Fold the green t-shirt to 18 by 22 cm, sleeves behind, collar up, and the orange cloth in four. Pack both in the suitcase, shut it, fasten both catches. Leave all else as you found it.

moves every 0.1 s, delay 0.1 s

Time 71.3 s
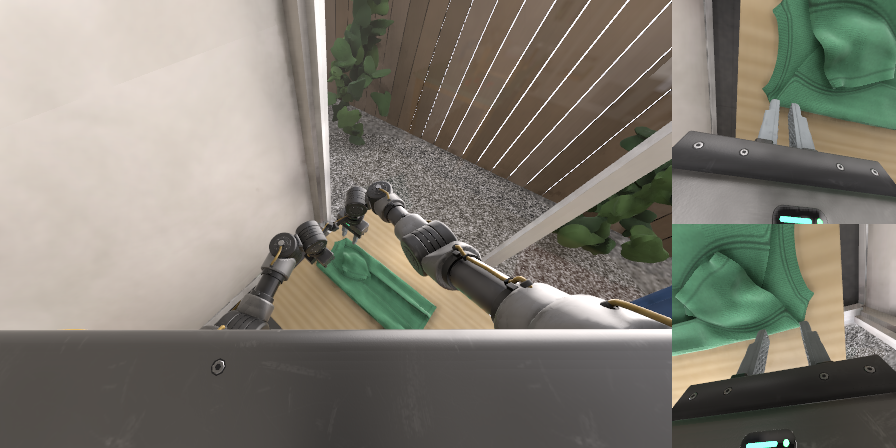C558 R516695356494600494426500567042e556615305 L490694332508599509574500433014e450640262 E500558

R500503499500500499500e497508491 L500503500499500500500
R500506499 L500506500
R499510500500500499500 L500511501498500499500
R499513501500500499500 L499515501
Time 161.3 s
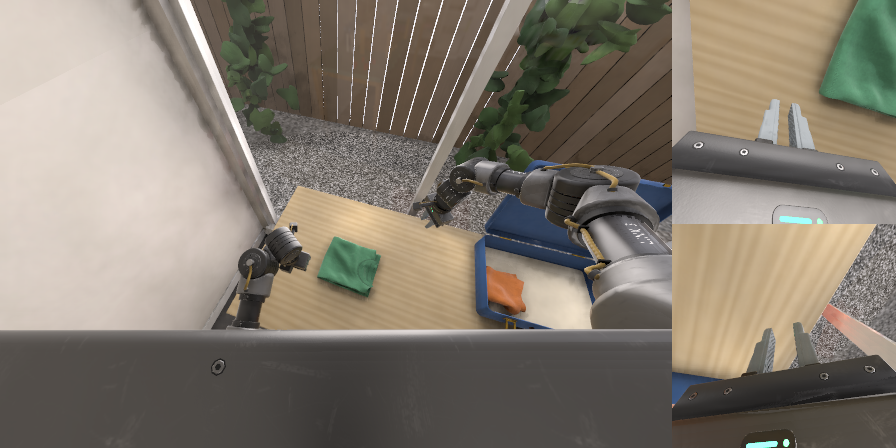C558 R589683368497599513466487593025e617579315 L469683322497599514595507471014e450642246 E500558

L526486519508501496500
L537480526510502494500
L548474530513503491500
L559468530515505489500e501495530
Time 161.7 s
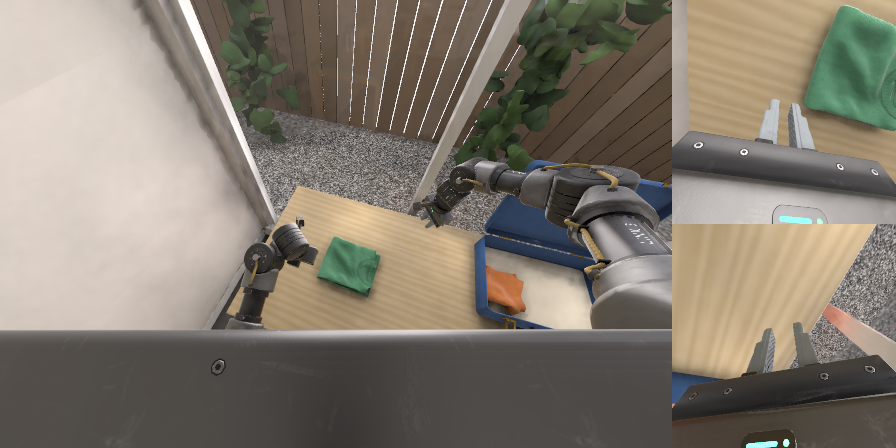C558 R589683368497599513466487593025e617579315 L477679329501597523595506470014e449642250 E500558

L568464526515506487500e501493534
L575461520514507485500e501490538
L579461511513509484500e499488540
L580463500511511483500e497485542
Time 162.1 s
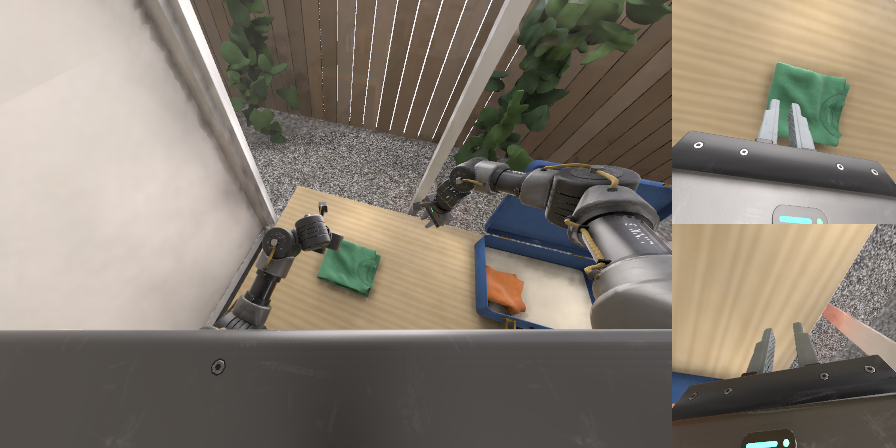C558 R589683368497599513466487593025e617579315 L501666339518590540593498464014e449639263 E500558

L578468487507513484500e498484543
L572476475503515485500e497479544
L562487464499516488500e496477544
L548500457496515491500e494475544
